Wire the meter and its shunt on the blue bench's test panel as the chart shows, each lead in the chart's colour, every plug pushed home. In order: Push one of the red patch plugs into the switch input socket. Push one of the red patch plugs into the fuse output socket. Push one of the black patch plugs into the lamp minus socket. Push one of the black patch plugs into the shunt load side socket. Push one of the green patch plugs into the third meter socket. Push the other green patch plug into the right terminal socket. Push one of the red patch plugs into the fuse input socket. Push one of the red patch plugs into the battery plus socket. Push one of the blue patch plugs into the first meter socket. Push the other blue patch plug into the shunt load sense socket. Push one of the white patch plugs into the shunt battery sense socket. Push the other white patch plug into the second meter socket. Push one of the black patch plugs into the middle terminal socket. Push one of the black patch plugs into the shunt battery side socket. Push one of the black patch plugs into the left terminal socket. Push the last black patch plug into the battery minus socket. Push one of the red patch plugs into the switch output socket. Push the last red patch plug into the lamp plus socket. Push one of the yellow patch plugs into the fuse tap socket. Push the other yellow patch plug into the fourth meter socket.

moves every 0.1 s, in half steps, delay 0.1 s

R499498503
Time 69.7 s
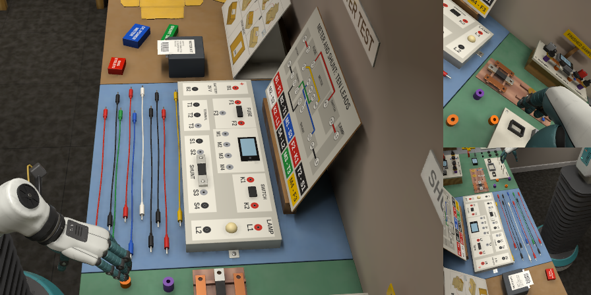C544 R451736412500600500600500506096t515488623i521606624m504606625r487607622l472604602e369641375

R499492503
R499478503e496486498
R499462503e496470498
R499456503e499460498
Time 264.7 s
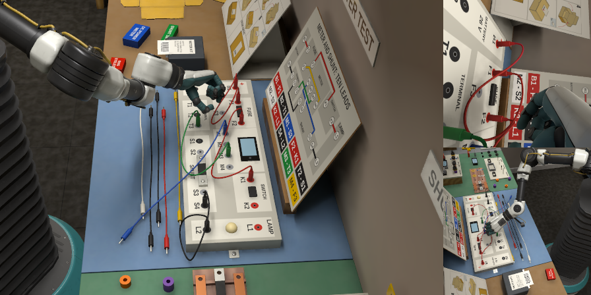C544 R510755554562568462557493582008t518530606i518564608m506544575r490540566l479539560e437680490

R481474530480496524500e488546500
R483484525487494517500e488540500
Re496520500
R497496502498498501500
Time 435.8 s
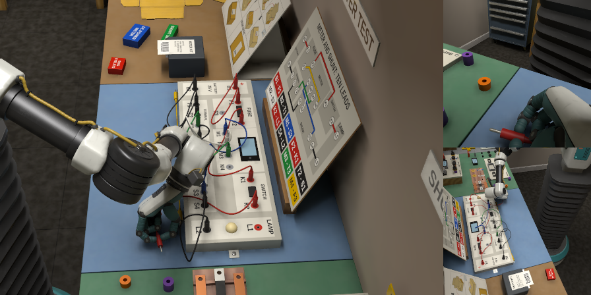C544 R476779459508585448402498480000t518535606i519556608m507544565r490540558l479540553e466694436

R498484501r500501499l500501499
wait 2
Rr499502499
R497494502t500504498i501495498
R495484510495504496500t500507496i501493496
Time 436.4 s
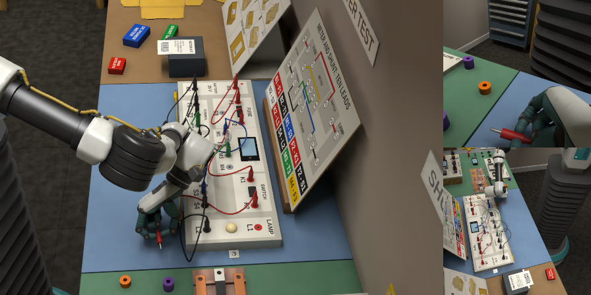C544 R476777459508585449402497480001t518534606i519556608m507544564r490542557l478541552e469688437

R493470523489510490500t501508496i502492496
R492454536481516484500t501509496i502491495m500501499l500501499
R490440544477520479500
R491436546475522475500
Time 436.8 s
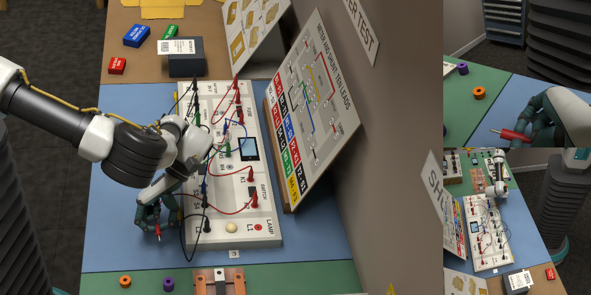C544 R475772462510581443401502486001t517535606i519556608m507545564r490543556l478541551e470687439

R498436542477522474500
R502442537479524473500
R507444534479524470500
R511450533481524469500
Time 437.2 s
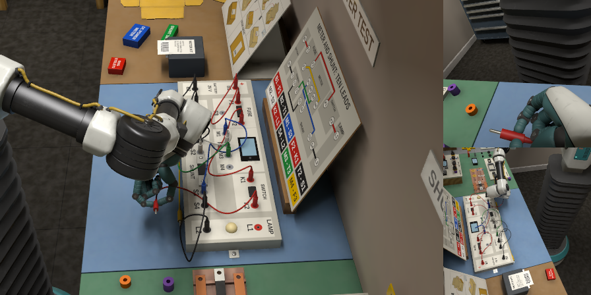C544 R475760470513569429402518499001t517535606i519556608m507545563r490543556l478542551e471685442

R516454530484526470500
R520460528485526469500
R522464524488526470500
R525470525491528470500
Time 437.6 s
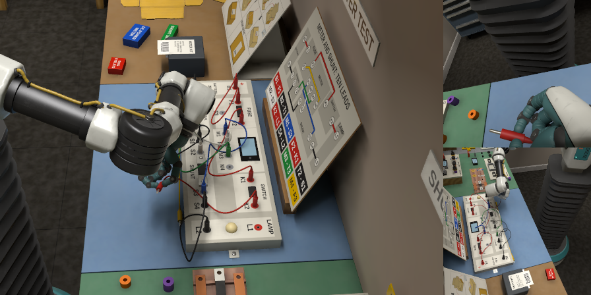C544 R478751475513558420408538513001t517535606i519556608m507545563r490543556l478542551e472685445

R527472521491528470500
R529478520493530469500
R529480517494530471500
R532482513494530471500
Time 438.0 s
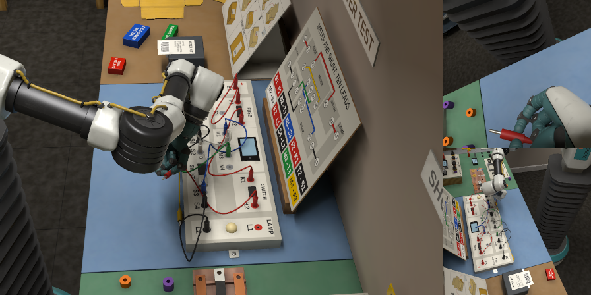C544 R484746480508551414422557527001t517535606i519556608m507545563r490543556l478542551e472685446

R531484512494528471500
R531488509494528471500
R532490506494530471500
R531492504494530471500
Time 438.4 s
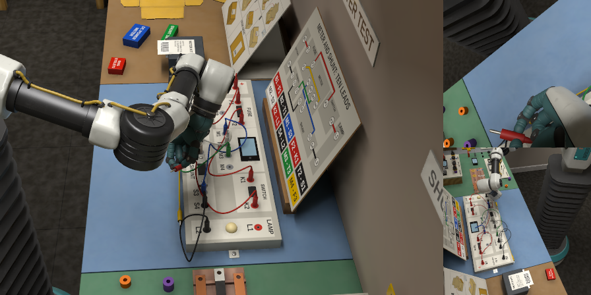C544 R490743482500547412441572538001t517535606i519556608m507545563r490543556l478542551e473685448

R530492503493530469500
R529494501491528470500
R529496498491528470500
R527498498492528472500
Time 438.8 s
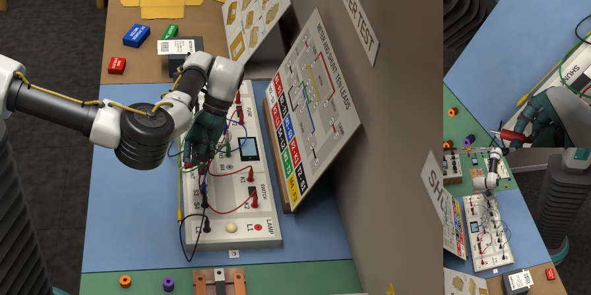C544 R496742483490543410466583544001t517535606i519556608m507545563r490543556l478542551e473686448

R526498496493528469500
R525498494491528470500
R525496491490528469500
R522498491491528470500
